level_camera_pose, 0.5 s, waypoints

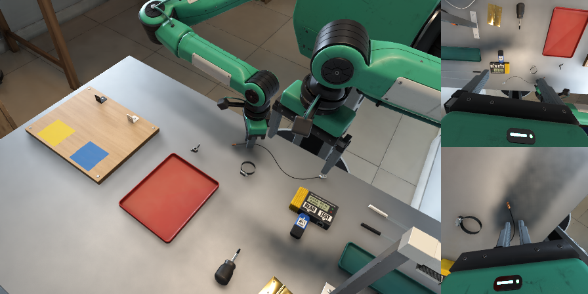R 142 738 612, 1 100 0, -10 0 100, 18. L 182 460 370, 0 100 0, -75 0 66, 110. Base. Camera 750, 6 78 62, 100 -7 0
R536684403501600500490500600018 L545615342500600500425500566110 B500500500

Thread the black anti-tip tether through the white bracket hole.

R535684403501600500490500600000 L545615343500600500425500566110
